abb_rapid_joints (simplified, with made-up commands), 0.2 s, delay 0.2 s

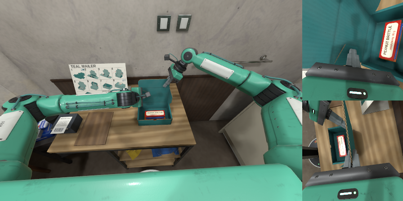R joints 80 41 -75 95 101 -75 -38, 623 -118 242, 0 50 -87, 100 -1 0, 2. L joints 75 35 -92 118 27 -58 -2, 602 12 170, 67 -42 -61, -67 0 -74, 0. Torso joints 656. Base. Camera 135 -5 645, 67 -4 -74, -5 -100 0
T_ROB_R: MoveAbsJ [80.0,41.3,-74.6,95.5,101.2,-75.2,-37.7], v10, fine, tool0;
T_ROB_R: g_MoveTo 2.2;
T_ROB_L: MoveAbsJ [74.7,35.4,-91.9,118.0,26.7,-57.5,-2.0], v10, fine, tool0;
T_ROB_L: g_MoveTo 0.0;
Set_torso [656.0];
Set_base [0.0,0.0,0.0];

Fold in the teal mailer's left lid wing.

T_ROB_R: MoveAbsJ [80.0,41.1,-74.6,95.5,101.6,-75.5,-38.1], v10, fine, tool0;
T_ROB_R: g_MoveTo 0.0;
T_ROB_L: MoveAbsJ [79.5,43.4,-91.9,124.5,41.0,-53.2,-5.7], v300, fine, tool0;
T_ROB_L: g_MoveTo 0.1;
Set_base [0.1,0.0,0.0];
